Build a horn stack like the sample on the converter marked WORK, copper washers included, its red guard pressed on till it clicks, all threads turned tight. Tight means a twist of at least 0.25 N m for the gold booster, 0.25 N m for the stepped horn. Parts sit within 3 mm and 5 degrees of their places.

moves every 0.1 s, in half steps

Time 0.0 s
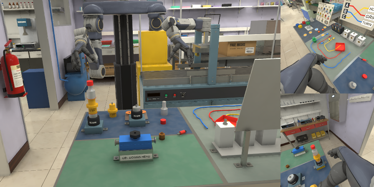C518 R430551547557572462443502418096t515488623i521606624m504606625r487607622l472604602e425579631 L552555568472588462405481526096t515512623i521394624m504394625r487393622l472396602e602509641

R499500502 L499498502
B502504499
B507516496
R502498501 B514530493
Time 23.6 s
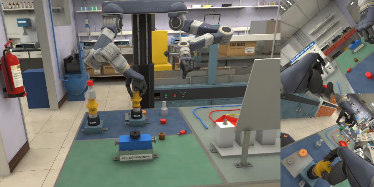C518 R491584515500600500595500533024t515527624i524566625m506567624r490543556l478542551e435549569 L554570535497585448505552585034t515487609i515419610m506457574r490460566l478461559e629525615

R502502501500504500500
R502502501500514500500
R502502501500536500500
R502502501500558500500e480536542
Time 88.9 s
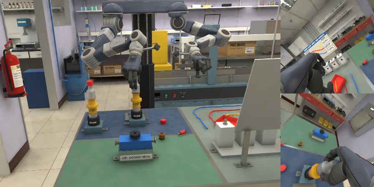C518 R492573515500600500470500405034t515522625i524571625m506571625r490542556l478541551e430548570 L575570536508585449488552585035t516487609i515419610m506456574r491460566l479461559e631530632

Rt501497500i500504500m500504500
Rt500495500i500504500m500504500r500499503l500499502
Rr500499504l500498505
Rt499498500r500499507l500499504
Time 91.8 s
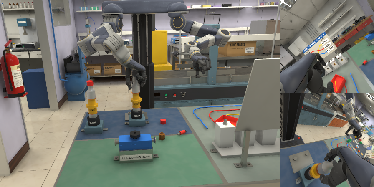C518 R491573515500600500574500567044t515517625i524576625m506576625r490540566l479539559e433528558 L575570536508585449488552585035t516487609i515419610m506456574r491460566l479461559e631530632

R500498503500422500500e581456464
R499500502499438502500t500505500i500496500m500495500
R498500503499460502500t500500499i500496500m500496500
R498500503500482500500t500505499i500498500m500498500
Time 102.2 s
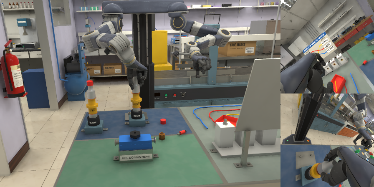C518 R492574515499600500568500574030t515524624i524570625m506569624r490540562l479540556e435524556 L575570536507585449488552585035t516487609i515419610m506456574r491460566l479461559e631530632

R498500503498592499500t504527491i498487497m500488496r500500497l500500498
R498500503498594499500t504529490i499486496m500487495l500500498e421536552
R499500502500594500500r500501497l500501498
R500500503500594500500t504527491m500488496l500501498
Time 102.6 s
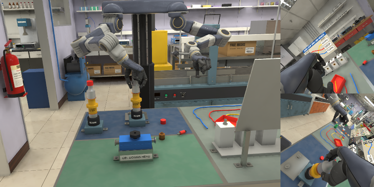C518 R491574515499600501599501512029t515525624i524570625m506569624r490540559l479540553e418532567 L575570536508585449488552585035t516487609i515419610m506456574r491460566l479461559e631530632

R500500503498592499500t504525492i498488497r500501498e449518549
R498500503498590499500t504522494i498489498m499490497r500501498l500501499
R499500504500590500500t504521494i498490498m499491497l500501499e484522530
R500500503500590500500t503519495i498490498m499491497r500501499e504536521
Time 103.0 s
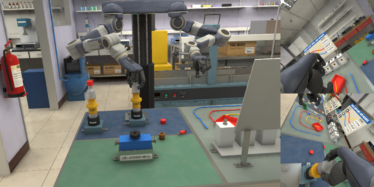C518 R491574515500600500584500445030t515525624i524570625m506569625r490542556l478541551e410536576 L575570536508585449488552585035t516487609i515419610m506456574r491460566l479461559e631530632

R500500503500590500500t503517495m500492497r499502499
R500500503499592502500i499491498
R499500502500594503500t503518495i499490497
R500500500502596501500t503521494i499489497m500490497
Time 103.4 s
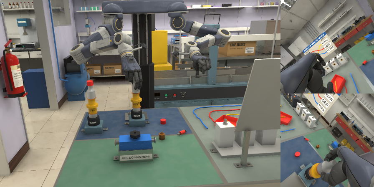C518 R491574515501600500529500404030t515525624i524570625m506569624r490543556l478542551e415543575 L575570536508585449488552585035t516487609i515419610m506456574r490460566l479461559e631530632

R500500500499588502500t503524493i498487497m500489497e562506460
R499498502499574502500t503523493i498489497m500490497e553490458
R499498502500552503500t502510498i499495499m500496499
R499498502500528503500t500499500i501500500m500501500
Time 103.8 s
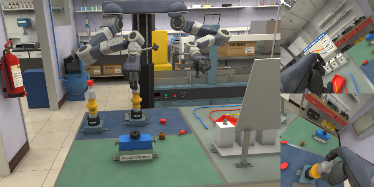C518 R492574515501600500475500403030t515524624i523570625m506569625r489543556l478542551e426543568 L575570536508585449488552585035t516487609i515419610m506456574r491460566l479461559e631530632

R499498502500512503500t500498500i501502500m500502500
Rt501498500i500503500m500503500
Rt501497500i500504500m500504500
hold
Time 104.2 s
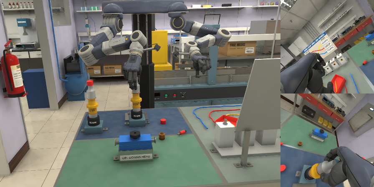C518 R492574515500600500469500405037t515521624i524573625m506573625r489543556l478542551e428543567 L575570536508585449488552585035t516487609i515419610m506456574r491460566l479461559e631530632

Rt500497500r500499502l500499501
Rm500501500r500498504l500499504
Ri500501500m500501500r501497505l500499503
R499500502500494500500r500499506l501499505
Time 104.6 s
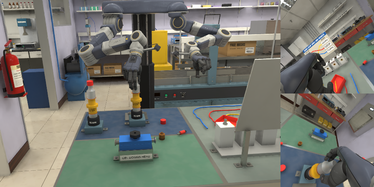C518 R492574515500600500470500405042t515518624i524575625m506575625r490541560l478541554e428543567 L575570536508585449488552585035t516487609i515419610m506456574r490460566l479461559e631530632

R499500502500482500500m500501500r500500504
R498500503500460500500r500501503l500500503e462492516
R498500503501438498500r500500502l500500502
R496498502501422498500
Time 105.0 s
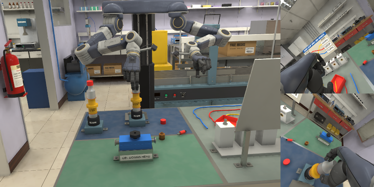C518 R492574515499600500491500400043t515518624i524576625m506576625r490541564l478540558e421542571 L575570536507585449488552585035t516487609i515419610m506456574r491460566l479461559e631530632

R498498503498410499500r500499501e440484534
R499498502498406499500r500499501
R499498502501408498500l501499501
R499498502501408498500
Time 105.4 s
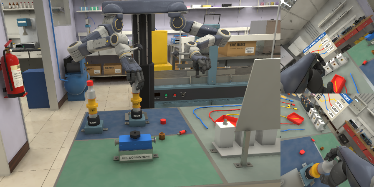C518 R491574515499600501563501422043t515518624i524576625m506576625r490540566l478539559e410537576 L575570536508585449488552585035t516487609i515419610m506456574r491460566l479461559e631530632

R500498500500408497500
R500498500500408497500
R500496500500408497500
R499498502498406499500
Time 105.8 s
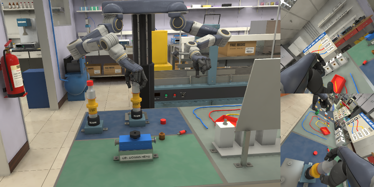C518 R491574515500600500598500481043t515518624i524576625m506576625r490540566l479539560e413535572 L575570536508585449488552585035t516487609i515419610m506456574r491460566l479461559e631530632

R500498503500406500500e555470446
R500498503500406500500
R500498503500406500500
R500498503500406500500
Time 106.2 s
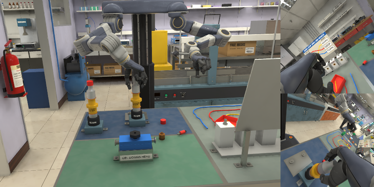C518 R491574515500600500586500551043t515518624i524576625m506576625r490540566l479539560e427528560 L575570536508585449488552585035t516487609i515419610m506456574r491460566l479461559e631530632

R500498503500408500500t500504500i500495500m500496500e593456453
R499500502500420500500
R499498502499436502500t500504500i500495500m500496500
R498498503499458502500t500503500i500496500m500496500
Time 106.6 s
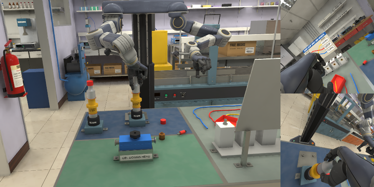C518 R492574515500600500542499591035t515521624i524571625m506572625r490540566l479539560e444521553 L575570536508585449488552585035t516487609i515419610m506456574r491460566l479461559e631530632

R498498503499480502500t500499500i499500500m500501500
R498500503499498502500t500513498i499495499m500495499r500501499l500500499
R499500502500514500500t502525493i498488497m500489496r500500497l500500497
R499500502500538500500t503532489i498484496m499486495l501500497
